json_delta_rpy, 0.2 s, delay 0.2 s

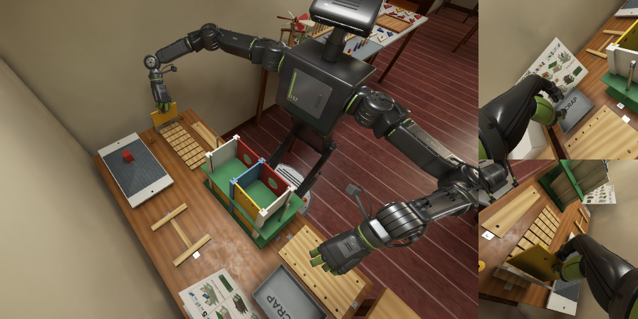R 432 -569 168, 26 -12 -96, 12 99 -9, 0, tips 15 39 123, 23 53 125, 6 55 125, -10 41 56, -22 41 51. L 492 371 309, 0 -1 -100, -95 32 -1, 21, tips 15 -29 124, 24 -64 126, 7 -65 125, -10 -41 66, -22 -39 60. Base. Camera 760 285 939, -42 -39 -82, -72 70 4

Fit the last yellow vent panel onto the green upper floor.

{"right": {"position": {"x": 22.0, "y": 36.9, "z": 28.8}, "rotation": {"roll": 2.4, "pitch": 0.0, "yaw": -8.1}, "thumb": {"thumb_x": -0.8, "thumb_y": -5.1, "thumb_z": 2.6}, "index": {"index_x": 1.4, "index_y": 2.8, "index_z": 0.6}}}
